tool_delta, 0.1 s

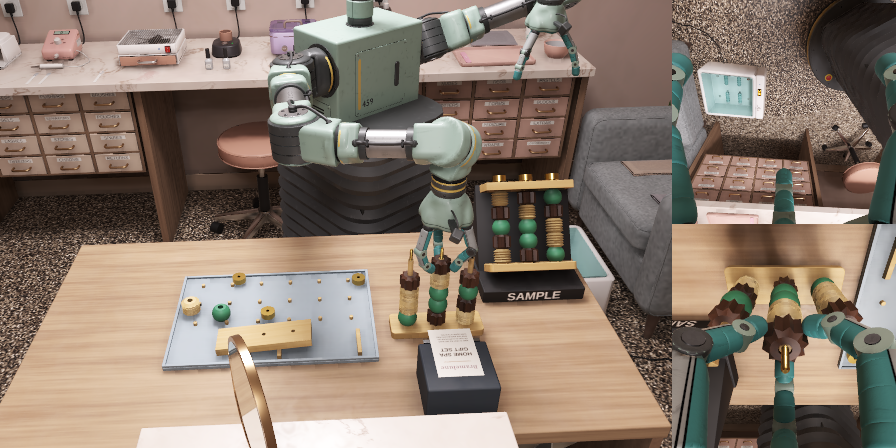R 181 696 942, 0 100 0, -89 0 46, 34, tips 0 -24 147, 22 13 147, -22 13 146. L 476 519 1477, 0 100 0, -78 0 -62, 142, tips 0 82 147, 71 -41 147, -71 -41 147. Base. Camera 859, -1 54 84, 100 2 0

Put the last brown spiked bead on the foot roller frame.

R500500492500500500510t500493500i505503500m495503500 L500500500500500500500 B500500500
